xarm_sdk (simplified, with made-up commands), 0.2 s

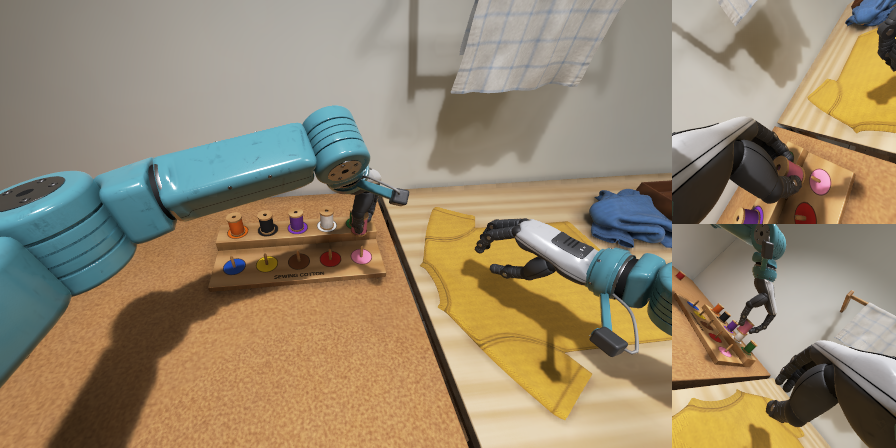R 545 -260 896, 49 33 -81, 67 46 59, 24, tips 15 27 124, 21 66 125, 4 66 125. L 621 -49 913, 3 1 -100, -94 35 -2, 21, tips 15 -28 124, 21 -63 125, 4 -66 125. Base. Head 0 40. Camera 202 -1 1259, 76 0 -64, 0 -100 0
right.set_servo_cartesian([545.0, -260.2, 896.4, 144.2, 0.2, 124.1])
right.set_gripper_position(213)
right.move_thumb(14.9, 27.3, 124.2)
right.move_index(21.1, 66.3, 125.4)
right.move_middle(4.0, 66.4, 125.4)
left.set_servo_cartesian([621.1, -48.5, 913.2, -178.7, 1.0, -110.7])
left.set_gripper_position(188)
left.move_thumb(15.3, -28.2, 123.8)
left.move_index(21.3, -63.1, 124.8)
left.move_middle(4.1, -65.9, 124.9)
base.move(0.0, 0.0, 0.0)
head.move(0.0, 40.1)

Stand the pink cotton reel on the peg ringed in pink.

right.set_servo_cartesian([545.0, -259.7, 896.7, 144.2, 0.3, 124.2])
right.set_gripper_position(214)
right.move_thumb(14.7, 26.6, 124.4)
right.move_index(20.9, 66.7, 125.0)
right.move_middle(4.0, 66.3, 125.4)
left.set_servo_cartesian([623.3, -56.1, 896.6, -178.1, 0.7, -111.3])
left.set_gripper_position(59)
left.move_thumb(15.4, -40.1, 120.8)
left.move_index(20.9, -57.1, 123.0)
left.move_middle(4.4, -60.6, 123.1)
base.move(-0.1, 0.0, 0.0)
